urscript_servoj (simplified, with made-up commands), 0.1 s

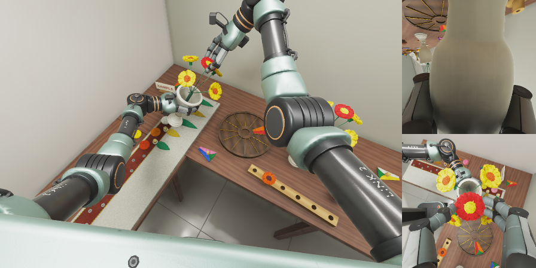R joints 66 -16 47 25 -104 23, 661 42 426, 0 53 -85, 100 0 0, 47, tips 0 -31 144, 12 32 146, -12 33 146. L joints 33 6 46 -95 66 -17, 678 99 223, 44 -86 -24, 89 41 18, 42, tips 0 34 143, 12 -22 143, -12 -28 144. Torso joints 854. Base. Camera 126 9 823, 54 6 -84, 12 -99 0
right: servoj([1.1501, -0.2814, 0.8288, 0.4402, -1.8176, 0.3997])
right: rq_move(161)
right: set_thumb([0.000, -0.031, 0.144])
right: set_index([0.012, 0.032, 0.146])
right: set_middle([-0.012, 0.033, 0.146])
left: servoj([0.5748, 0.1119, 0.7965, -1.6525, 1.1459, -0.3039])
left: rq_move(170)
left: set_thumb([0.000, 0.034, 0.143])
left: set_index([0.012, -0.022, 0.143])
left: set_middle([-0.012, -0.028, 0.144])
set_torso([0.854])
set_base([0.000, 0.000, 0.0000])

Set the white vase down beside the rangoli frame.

right: servoj([1.1562, -0.2915, 0.8116, 0.4269, -1.8142, 0.4066])
right: rq_move(190)
right: set_thumb([0.000, 0.004, 0.130])
right: set_index([0.012, 0.004, 0.138])
right: set_middle([-0.012, 0.004, 0.138])
left: servoj([0.5744, 0.1116, 0.8021, -1.6603, 1.1466, -0.3001])
left: rq_move(200)
left: set_thumb([0.000, 0.003, 0.134])
left: set_index([0.012, -0.005, 0.139])
left: set_middle([-0.012, -0.004, 0.138])
